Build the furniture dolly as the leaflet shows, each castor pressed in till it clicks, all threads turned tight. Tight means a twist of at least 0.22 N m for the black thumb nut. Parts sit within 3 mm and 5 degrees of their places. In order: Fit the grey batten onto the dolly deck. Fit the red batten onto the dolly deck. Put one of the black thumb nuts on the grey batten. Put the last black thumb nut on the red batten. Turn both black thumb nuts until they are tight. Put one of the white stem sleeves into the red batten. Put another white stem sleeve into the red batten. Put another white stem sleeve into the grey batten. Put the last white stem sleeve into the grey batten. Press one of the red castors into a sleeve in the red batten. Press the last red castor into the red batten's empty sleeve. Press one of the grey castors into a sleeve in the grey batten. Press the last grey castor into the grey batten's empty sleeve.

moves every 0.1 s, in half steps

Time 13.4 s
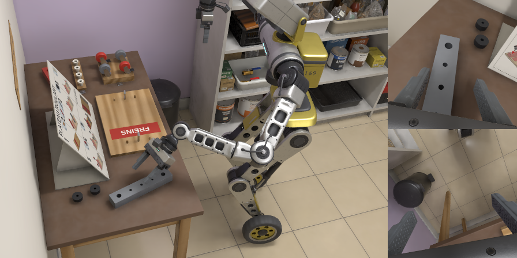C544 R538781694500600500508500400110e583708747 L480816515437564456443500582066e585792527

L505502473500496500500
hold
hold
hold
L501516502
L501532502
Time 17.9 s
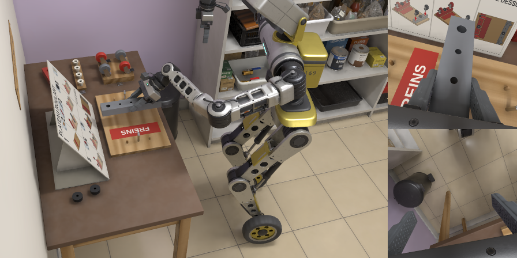C544 R537781694500600500508500400110e583708747 L463810601428565475468500595045e548775560

L494498534e488480521
L498498510
hold
hold
L491500524
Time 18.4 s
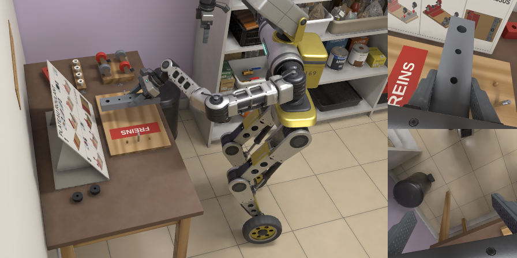C544 R537781694500600500508500400110e583708747 L462810608427564477470500595045e546772563

L484500550e483486552
L477498573e480476574
L474496581e485482585
L476500580e487484595
L477500573e495486591
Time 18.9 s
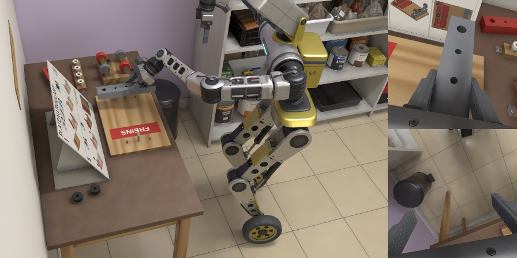C544 R537781694500600500508500400110e583708747 L456810625427565477470500595045e542768583

L483502552e501494568
L490506531e504500540
L494510512
L499512503
L500512500
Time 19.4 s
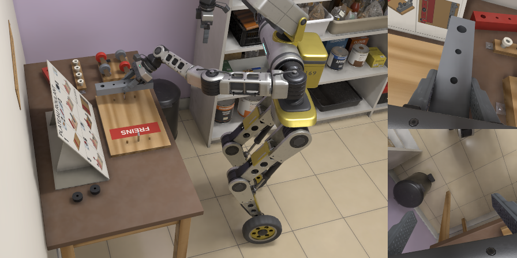C544 R537781694500600500508500400110e583708747 L453813633427564477470500595045e543768594

L500514500
L501516502
L501520502500498500500
L500526500
L502532499
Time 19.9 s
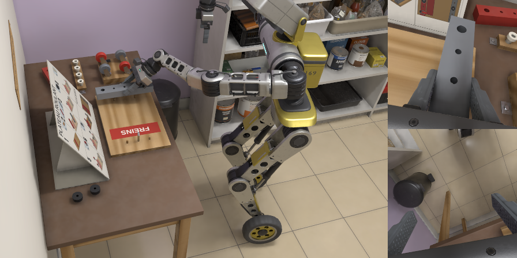C544 R537781694500600500508500400110e583708747 L453818633427565476469500595045e543771596

L502536499e503506505
L500536500e504504509
L500530500
L500522500
L500512500
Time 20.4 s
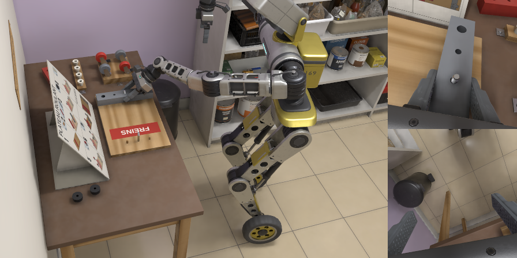C544 R537781694500600500508500400110e583708747 L453826633427564476469500595045e544773598

hold
hold
hold
L500500500500500500517
hold
hold
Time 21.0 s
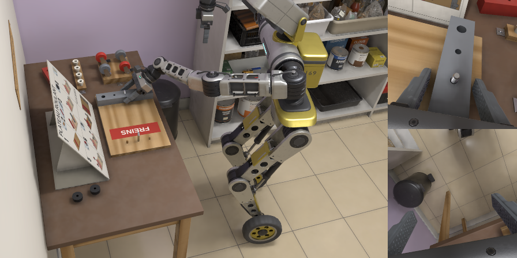C544 R538781694500600500508500400110e583708747 L453827633427564476469500595062e544774598

hold
L500488500
L502464499
L510452489500504500500
L528460471500510500500
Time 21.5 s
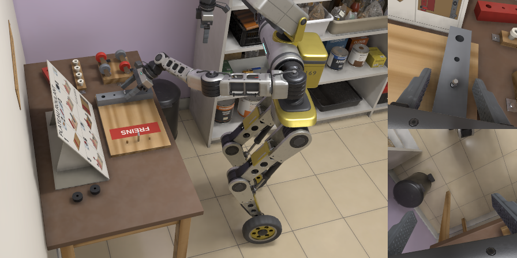C544 R538781694500600500508500400110e583708747 L455819632426564478471500596062e543770594

L541470456500514500500
L553476444500516500500
L562482435500520500500
L569486430501522502500
L570486429501522502500
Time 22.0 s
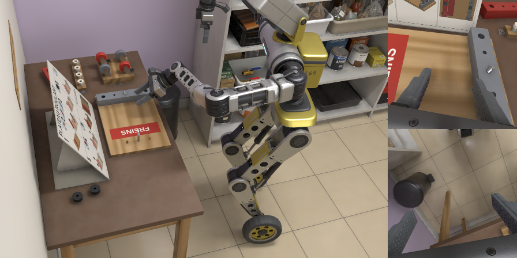C544 R537781694500600500508500400110e583708747 L471814616423563491488500599062e545765561

L569486430500522500500
L569488430500522500500
L569490430500522500500e568482401
L569488430500522500500e579480405
L569486432500522500500e591484408
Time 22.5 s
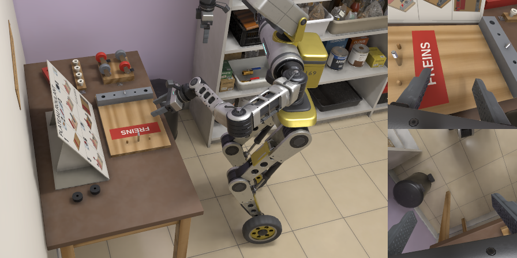C544 R538781694500600500508500400110e583708747 L489810597422563507509500600062e563761533

L569488432500522500500e600486417
L569488430498522501500e609486426
L568488433499522503500e618488435
L558490444501518502500
L546492456500514500500
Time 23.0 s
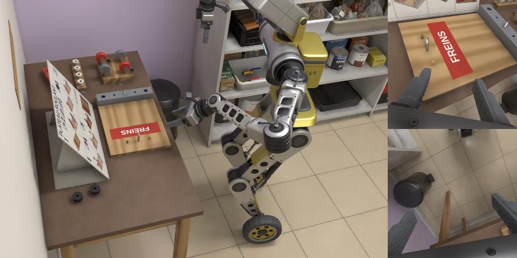C544 R538781694500600500508500400110e583708747 L507806580424561522527500596062e591758514

L526496475500508500500
hold
L499502498
hold
hold
hold
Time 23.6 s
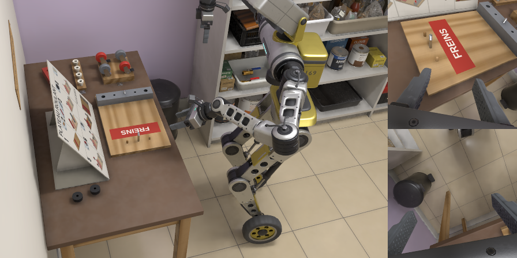C544 R538781694500600500508500400110e583708747 L509806578424561523530500596062e598757513

B500500502
B500500508
B500500518
B500500530
R499500498 L501500497 B500500540
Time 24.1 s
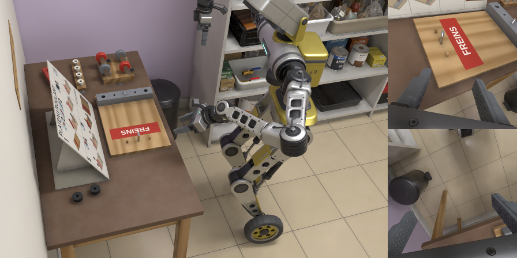C544 R534781688500600500514500401110e578708744 L513806570423561518523500597062e604757511

B500500550
B500500558
B500500565
L502500499 B500500571
R499500498 B500500575
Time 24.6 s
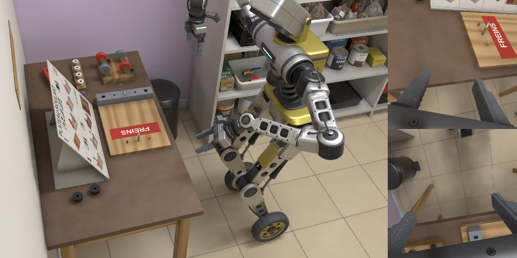C544 R526781665500600500537500407110e556708731 L533806546421561500499500600062e634757510

B500500578
B500500580
B500500580
B500500577
B500500573
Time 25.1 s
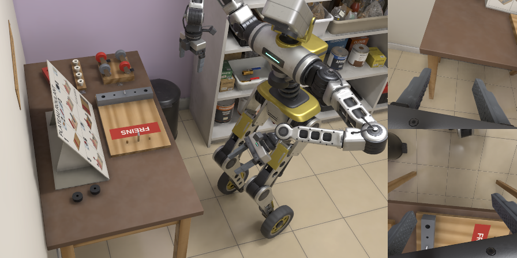C544 R523781635500600500563500422110e533708707 L565806524424561477470500596062e672757519

B500500569
B500500563
R501500502 B500500555
B500500545
L498498501 B500500536
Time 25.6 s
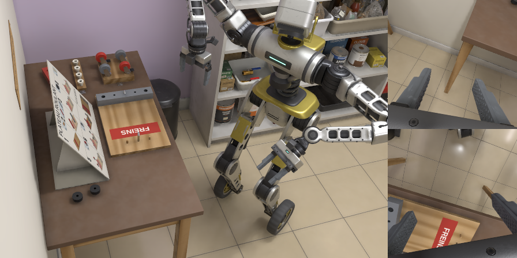C544 R526781615500600500577500437110e520708686 L591806514431561461451500587062e698757533

B500500526
L498500501 B500500515
R499500503 L496500502 B503500505
B514500499
B528500498
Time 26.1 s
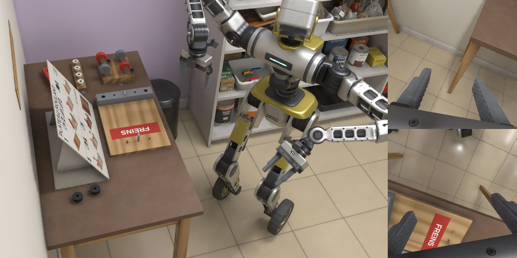C544 R525781609500600499580500440110e517708679 L593806511432561459448500585062e702757535

L497504495 B538500499
B537500500
B525500500
B511500498
B508500491
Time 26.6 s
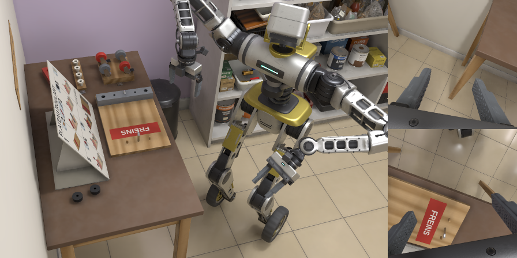C544 R517781598500600500580500439110e508708667 L584806499432561459448500586062e692757522

B516500478
B529499464
B541498452
L496502500 B549497442
R498500501 L496502500500502500500 B556497433
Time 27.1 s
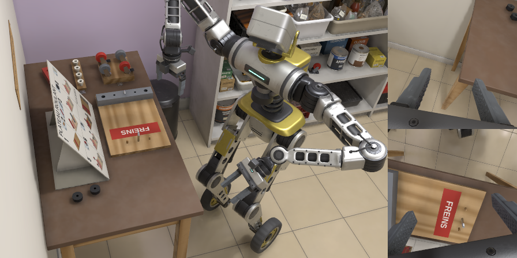C544 R500781600500600500568500427110e504708670 L550806491426561471464500593062e665757500

B560496428
B563496425
B563496424
B561496426
B558496430
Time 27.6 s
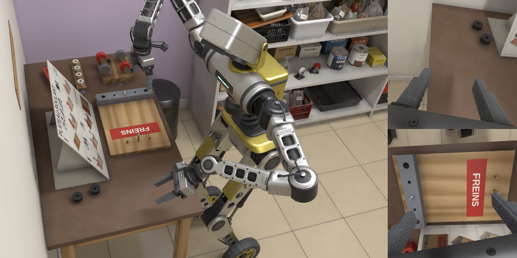C544 R473781609500600500545500411110e496708675 L491806491421561493492500600062e604757467

B552496437
B545497446
L503498501 B536498457
B526499469
L504498498 B514500482
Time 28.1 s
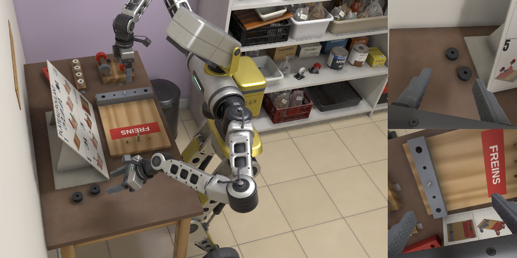C544 R458781618500600500530500404110e491708680 L455806498421561507508500600062e559757455

R502500499
L506498499500498500500
hold
hold
L497500499
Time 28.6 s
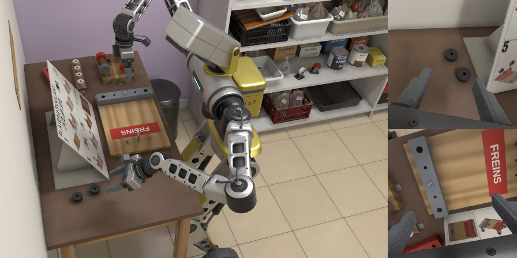C544 R458781618500600500529500404110e491708680 L456806499421561506508500600062e557757455

hold
hold
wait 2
R497500499499500503500
R491500500498498505500
R484500499497498508500
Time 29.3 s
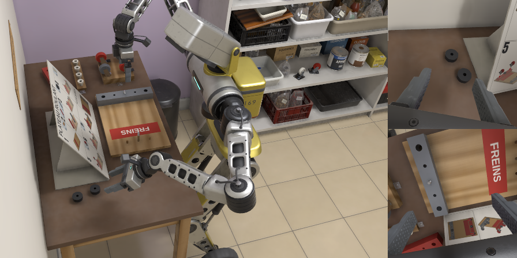C544 R457781618498600499530500405110e491708680 L456806498421561506508500600062e557757454

R477498498497496512500
R469498495497494517500
R462496494494492520500
R455492495493492523500
R450488493493490528500e500512513
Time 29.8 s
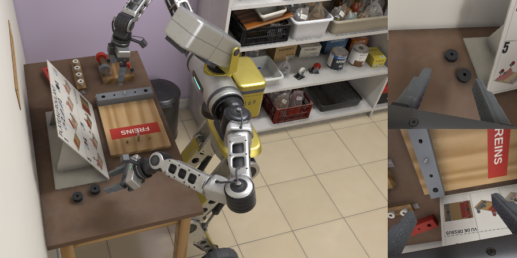C544 R450781617484599495534501406110e492709681 L456806498421561506508500600062e557757454

R444484489493488532500e500514513
R440480486490486536500e502514513
R438472485489484538500e504512514
R436464482491480542500e503514516
R437456479492478544500
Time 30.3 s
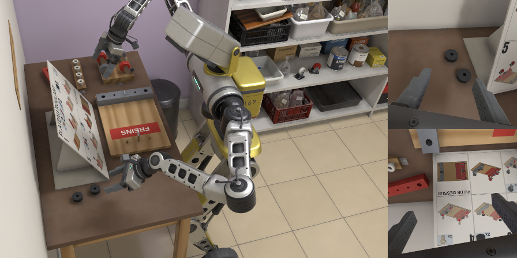C544 R432774613453586482547507412110e492712685 L456806498421561506508500600062e557757454

R441448475491476546500
R445440473493474550500
R453434471494472552500
R460428468494470552500
R471424467494466554500
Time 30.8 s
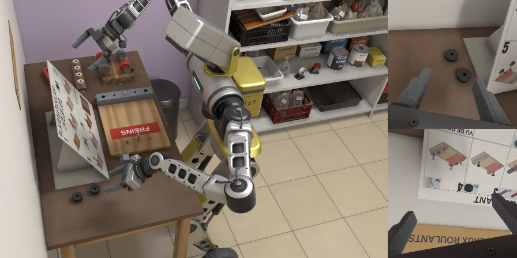C544 R419759607428560464559524423110e493717689 L456806498421561506508500600062e557757454

R484422466498464556500e505524520
R498422463501464557500e506520517
R511424462505462557500e506524517
R523430465508460558500e506528517
R533438467510460557500e504528518
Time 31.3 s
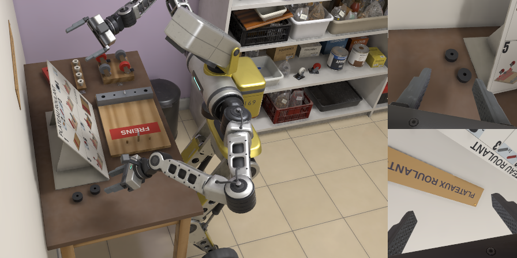C544 R418739597424521438561557445110e495723694 L456806498421561506508500600062e557758454

R545448468514460558500e502530519
R552460471518462558500e503532516
R559474474522462556500e505530515
R562490477525464557500e505530515
R561504484528466555500e502532514
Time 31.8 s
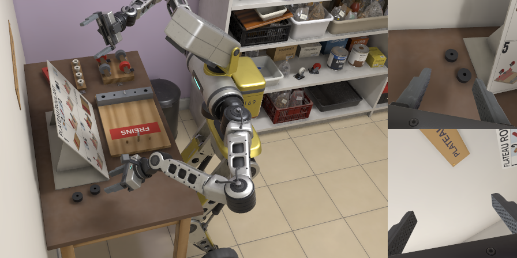C544 R433728588450498414532593479110e496731698 L456806498421561506508500600062e557757454

R560520487533468555500e502534514
R553530495536470554500e503532512
R545542501537474551500e506530513
R534550506538478548500e502530510
R526556512540482547500e502530508
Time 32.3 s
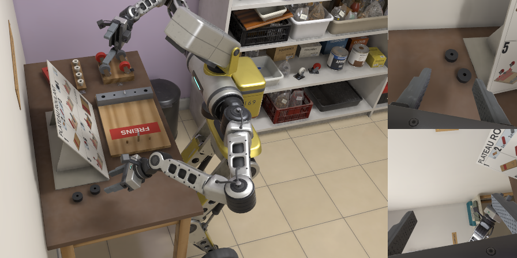C544 R446737587473511404485598515110e497739702 L456806498421561506508500600062e557757454

R513562518543486544500e501528506
R503562525542490542500e503528507
R492562530541494540500e505524506
R485558534542498538500e502524504
R478554537540500534500
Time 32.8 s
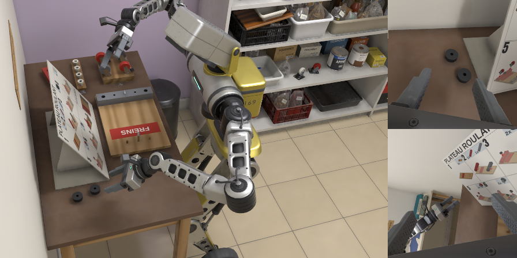C544 R446753594471537412448572547110e498747704 L456806498421561506508500600062e557757454

R471548541538502533500
R467542542537504531500
R467536542535508528500
R465530543532508525500
R465524543529510524500
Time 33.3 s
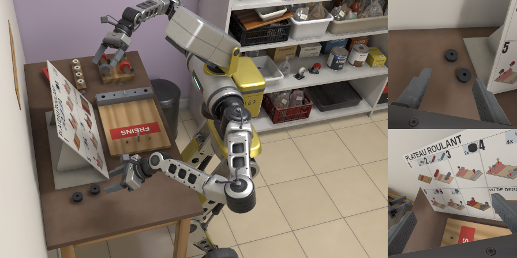C544 R438764606455554429436536568110e499752705 L456806498421561506508500600062e557757454

R467518542526510521500
R471514538524510517500
R473510537521510517500
R478506533518510514500
R481504529514508511500
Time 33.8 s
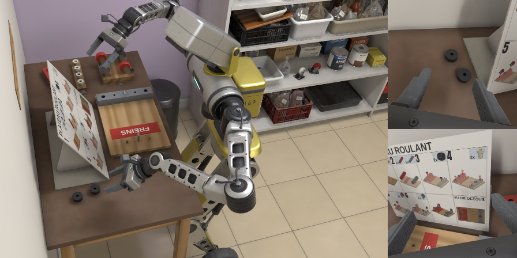C544 R431768615441558444438512578110e499757705 L456806498421561506508500600062e557757454

R484502523513508509500
R486502518510506506500
R491502513506504504500
R494502507504502503500
hold
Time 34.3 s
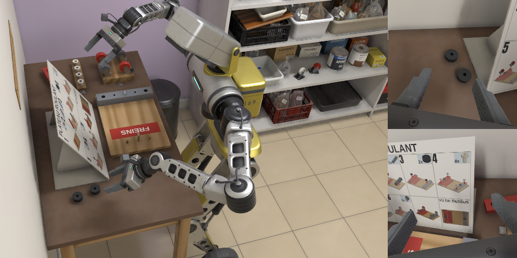C544 R427768620434559453442500582110e499758705 L456806498421561506508500600062e557757454

hold
hold
hold
hold
Re495518498
R501500502e488534493
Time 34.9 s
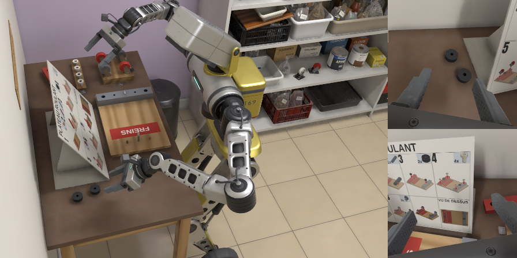C544 R427768620434559453442500582110e499759705 L456806498421561506508500600062e557757454

R500498500e485542492
Re480550485
Re474564479
Re471572472
Re469572464
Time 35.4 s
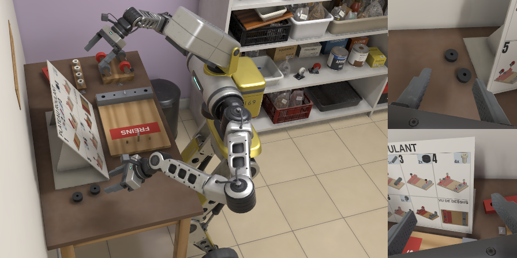C544 R427768620434559453442500581110e493774700 L456806498421561506508500600062e557757454

Re470570459
Re468566451
Re471564448
Re471558443
Re472554440
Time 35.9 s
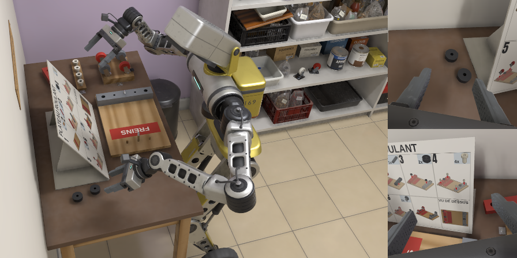C544 R427768620434559453442500581110e484792687 L456806498421561506508500600062e557757454

Re477538451
hold
hold
R499502503500502500500
R490510507498510496500
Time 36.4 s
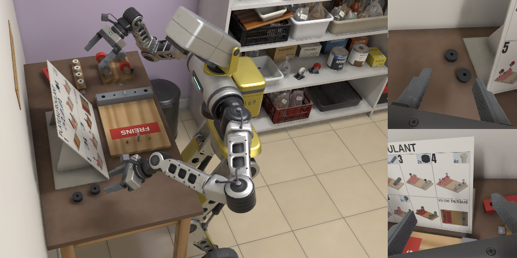C544 R427769621434559454443500582110e482797680 L456806498421561506508500600062e557757454

R477520513498518492494
R467528518498526486500
R462534522497530484496
R461538525497532484500e500488509
R461538525497534484497e499484512
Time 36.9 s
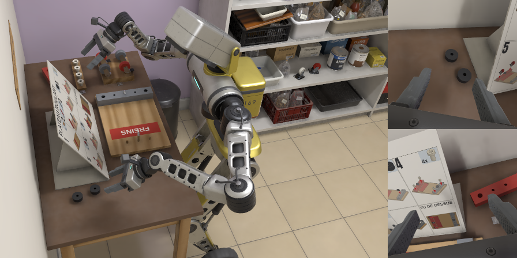C544 R418777626432567470467509594098e481796681 L456806498421561506508500600062e557757454

R459536526497536484500e492488502
R461538525497534484496e488490497
R463538524497534484500e487486500
R463538524497534484496e486478504
R461536525497534484500e485478501
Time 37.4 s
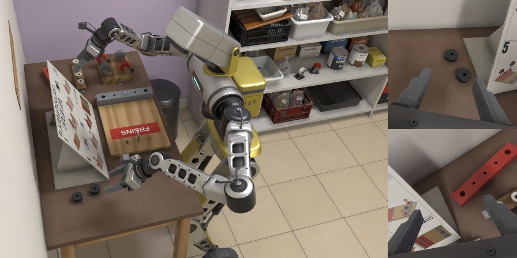C544 R408787632436576487497514599090e478792681 L456806498421561506508500600062e557757454

R461538525497534484497e483478497
R463538524497534484500e480480492
R465536523497534484496e477478489
R465536523497534484500e477484484
R465536523497534484496e476484483
